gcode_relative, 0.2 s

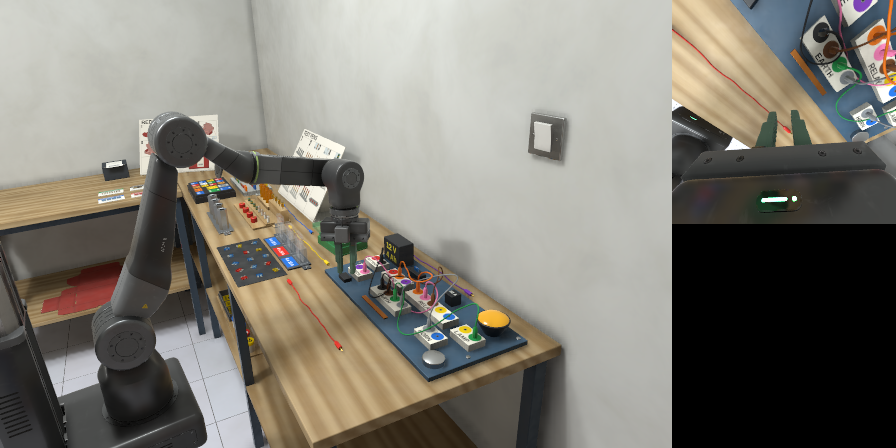R 566 -95 935, -8 -9 -99, 74 -67 0, 20. Base. Camera 52 -1012 1483, 44 81 -38, 87 -49 -6

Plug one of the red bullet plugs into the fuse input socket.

G91 G1 X-21.1 Y-13.5 Z-6.1 A-5.8 B4.3 C13.4 S19.6
